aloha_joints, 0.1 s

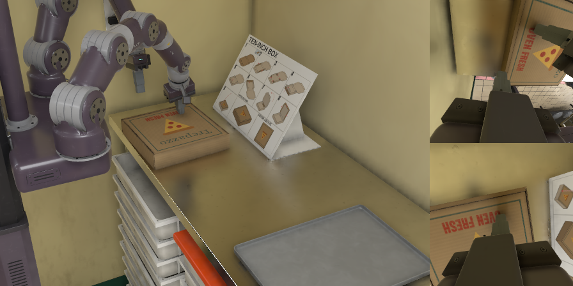R joints -41 54 21 59 21 27 -69, 476 224 962, 14 34 -93, 99 3 16, 0. L joints 29 23 22 110 20 33 -43, 366 312 1024, 0 -21 -98, 5 -98 21, 0. Torso joints 814. Base. Camera -143 -1357 1788, 37 79 -49, 90 -43 0
[0.508, 0.402, 0.375, 1.913, 0.345, 0.580, -0.757, 0.00, -0.720, 0.945, 0.372, 1.030, 0.362, 0.476, -1.209, 0.00, 0.814, 0.000, 0.000, 0.000]

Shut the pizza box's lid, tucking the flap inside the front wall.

[0.508, 0.402, 0.376, 1.914, 0.347, 0.579, -0.758, 0.00, -0.719, 0.939, 0.370, 1.033, 0.360, 0.481, -1.207, 0.00, 0.814, 0.000, 0.000, 0.000]
